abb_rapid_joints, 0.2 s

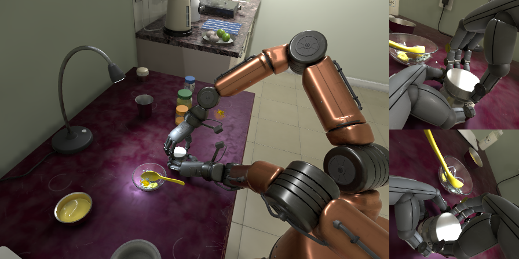R joints 76 36 50 105 -21 23 -55, 448 -395 50, 0 -1 -100, 88 47 0, 43, tips 13 11 105, 20 66 105, 3 68 105, -10 61 102. L joints -46 88 13 76 33 -55 35, 442 -399 18, 32 -87 -39, -94 -35 1, 47, tips 16 -17 104, 20 -76 107, 6 -78 105, -9 -36 47. Torso joints 7. Camera 480 164 634, -10 -76 -65, -99 7 8
T_ROB_R: MoveAbsJ [75.5,36.1,50.0,105.3,-21.2,23.3,-55.0], vmax, fine, tool0;
T_ROB_R: g_MoveTo 42.9;
T_ROB_R: Set_thumb [12.6,11.2,104.8];
T_ROB_R: Set_index [19.6,65.8,105.1];
T_ROB_R: Set_middle [3.1,67.6,105.2];
T_ROB_R: Set_ring [-10.4,61.0,102.0];
T_ROB_L: MoveAbsJ [-46.3,88.4,12.7,76.3,33.2,-55.1,35.4], vmax, fine, tool0;
T_ROB_L: g_MoveTo 47.4;
T_ROB_L: Set_thumb [15.6,-16.8,104.3];
T_ROB_L: Set_index [20.1,-75.9,106.9];
T_ROB_L: Set_middle [5.6,-77.7,105.1];
T_ROB_L: Set_ring [-8.8,-35.9,47.3];
Set_torso [7.0];

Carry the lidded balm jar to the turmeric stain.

T_ROB_R: MoveAbsJ [72.7,32.5,45.2,108.8,-20.0,15.8,-47.9], vmax, fine, tool0;
T_ROB_R: g_MoveTo 28.1;
T_ROB_R: Set_thumb [17.2,56.3,86.5];
T_ROB_R: Set_index [17.3,39.3,97.2];
T_ROB_R: Set_middle [3.5,50.3,100.2];
T_ROB_R: Set_ring [-9.7,55.3,100.6];
T_ROB_L: MoveAbsJ [-46.2,88.4,12.7,76.4,33.4,-55.2,35.4], vmax, fine, tool0;
T_ROB_L: g_MoveTo 32.8;
T_ROB_L: Set_thumb [18.7,-57.3,85.2];
T_ROB_L: Set_index [18.1,-59.3,106.9];
T_ROB_L: Set_middle [4.8,-48.7,98.1];
T_ROB_L: Set_ring [-8.8,-36.0,47.3];
